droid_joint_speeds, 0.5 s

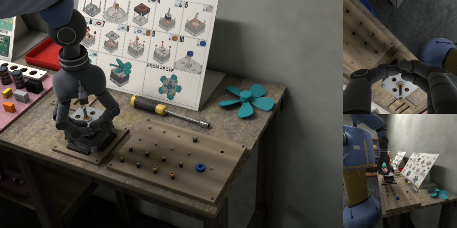R joints 118 24 -117 121 -65 14 -4, 624 -50 67, 0 0 -100, -99 -13 0, 0, tips 0 -11 158, 15 5 157, -15 14 160. Torso joints 573. Camera 787 -917 766, 2 79 -62, 99 -9 -7

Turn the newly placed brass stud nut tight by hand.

[-0.07, 0.02, 0.10, 0.02, -0.09, -0.03, 1.49, 1.00, 0.000, -0.002, 0.004, 0.000, 0.000, 0.000, 0.000, 0.004, 0.002, 0.000]
